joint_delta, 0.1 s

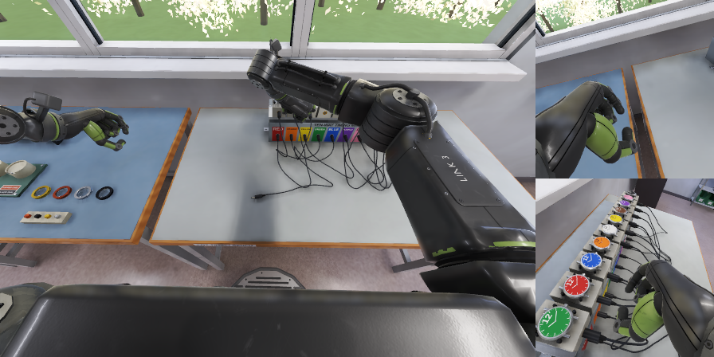R joints 89 3 -89 60 53 -111 152, 620 -83 176, 39 0 -92, -7 -100 -3, 12, tips 16 27 106, 17 66 108, 7 43 69, -10 41 61, -22 40 55. L joints 55 94 -57 107 95 -40 30, 468 415 193, 15 -40 -90, -98 -18 -8, 13, tips 17 -27 107, 17 -67 108, 6 -44 74, -10 -40 66, -21 -39 59. Torso joints 447. Base. Head 1 56. Camera 95 5 554, 56 1 -83, 2 -100 0

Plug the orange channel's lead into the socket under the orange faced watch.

R536549499616525496474501t500500500i500500500m500501504r500500502l500500502 L503500504499502493500501t499500500i500500500m500500500r500500500l500500500 T496 B500500500
